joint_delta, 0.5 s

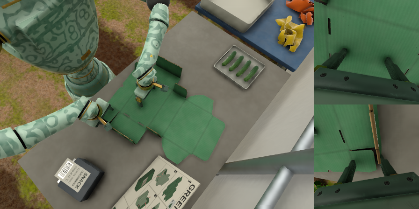R joints 93 48 -119 119 90 -59 89, 381 -168 22, -1 24 -97, 1 -97 -24, 60. L joints 84 11 -102 81 102 -87 100, 479 16 15, 1 0 -100, 1 -100 0, 103. Torso joints 298. Base. Camera 708 -261 813, -19 31 -93, 84 54 1

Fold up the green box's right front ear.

R492549554523566586388500 L492497497491492506494501 B500500500
